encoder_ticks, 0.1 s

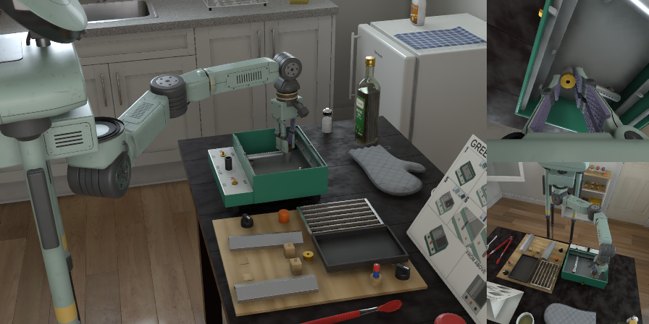R joints -57 97 93 54 82 92 74, 804 336 92, -1 0 -100, -94 -33 1, 23. Torso joints 618. Base. Camera 150 -1312 939, 27 85 -45, 95 -31 -4
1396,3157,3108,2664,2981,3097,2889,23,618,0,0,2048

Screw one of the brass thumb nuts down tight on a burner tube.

1401,3151,3099,2655,2988,3101,3215,0,618,0,0,2048
